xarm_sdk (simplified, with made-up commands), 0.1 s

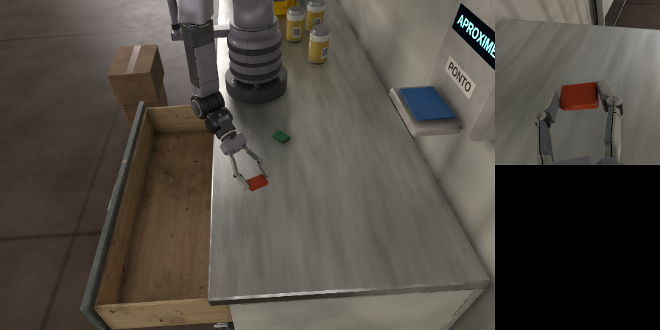R 495 -31 256, 70 47 -53, 55 -84 -2, 45. Camera 1031 -39 840, -70 -1 -71, 4 100 -5
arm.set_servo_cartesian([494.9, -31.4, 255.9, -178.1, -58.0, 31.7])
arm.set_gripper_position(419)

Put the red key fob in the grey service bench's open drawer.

arm.set_servo_cartesian([494.7, -87.0, 250.9, -179.0, -58.0, 29.5])
arm.set_gripper_position(332)
